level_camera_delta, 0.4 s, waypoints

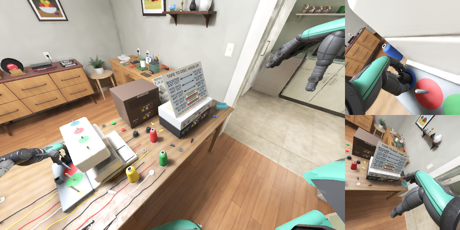R 312 111 304, -3 99 14, -27 -14 95, 96, tips 15 -12 123, 21 106 124, 4 106 125, -13 107 122, -28 104 102. L -582 603 327, 1 100 0, 17 0 -99, 37, tips 15 -19 125, 24 -71 125, 6 -72 125, -10 -42 56, -22 -41 51. Base. Head -15 38. Camera 657, 1 65 76, 100 -1 0

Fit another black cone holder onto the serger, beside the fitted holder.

R500500500 L500497500500500500507t500502500i500495500m501496500r500501505l501502505 B500500500
